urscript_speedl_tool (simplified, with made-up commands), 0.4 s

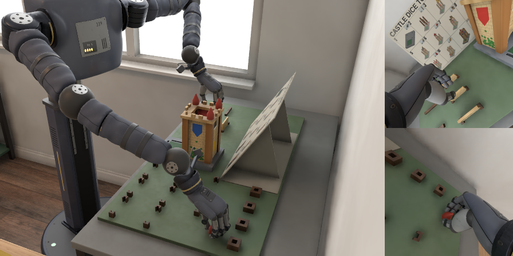R 69 752 805, 0 100 0, 91 0 -41, 16, tips 15 33 124, 21 64 125, 3 64 125, -12 59 122, -27 61 109. L 81 680 1424, 0 100 0, -85 -1 53, 16, tips 15 -31 125, 21 -62 125, 4 -62 125, -13 -63 122, -28 -65 109. Base. Camera 784, 1 48 88, 100 -2 0

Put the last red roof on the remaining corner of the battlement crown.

right: speedl(in_tool([0.015, -0.011, -0.060, 0.00, 0.00, -0.06]), a=5)
right: rq_move(250)
right: set_thumb([-0.002, -0.013, 0.005])
right: set_index([-0.002, 0.009, 0.002])
right: set_middle([0.002, 0.004, 0.001])
right: set_ring([0.000, 0.000, 0.000])
right: set_little([0.000, 0.000, 0.000])
left: speedl(in_tool([0.000, 0.000, 0.000, 0.00, 0.00, 0.00]), a=5)
left: rq_move(214)
left: set_thumb([0.000, 0.000, 0.000])
left: set_index([0.000, 0.000, 0.000])
left: set_middle([0.000, 0.000, 0.000])
left: set_ring([0.000, 0.000, 0.000])
left: set_little([0.000, 0.000, 0.000])
set_base([0.000, 0.000, 0.000])
